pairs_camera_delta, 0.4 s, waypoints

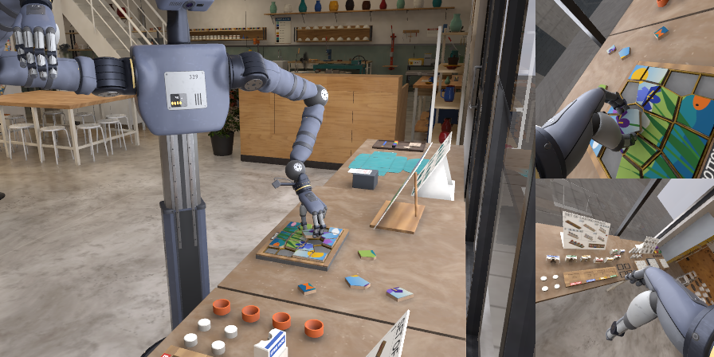R -445 -221 934, 1 96 29, 35 27 -90, 96, tips 15 -12 123, 21 106 124, 4 106 125, -13 107 122, -28 104 102. L 151 184 1589, 1 95 30, -59 -23 77, 44, tips 15 -17 124, 24 -76 125, 7 -76 125, -10 -41 58, -21 -41 52. Camera 696, -1 -96 -29

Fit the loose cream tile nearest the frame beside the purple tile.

R: position x=+0 y=+0 z=+0 | L: position x=+13 y=+6 z=-17 rotation rx=+0.3 ry=+23.0 rz=+7.5 grip=-14 thumb thumb_x=+0 thumb_y=-7 thumb_z=-1 index index_x=+0 index_y=+4 index_z=-1 middle middle_x=+0 middle_y=+3 middle_z=-1 ring ring_x=+0 ring_y=+0 ring_z=+0 little little_x=+0 little_y=+0 little_z=+0
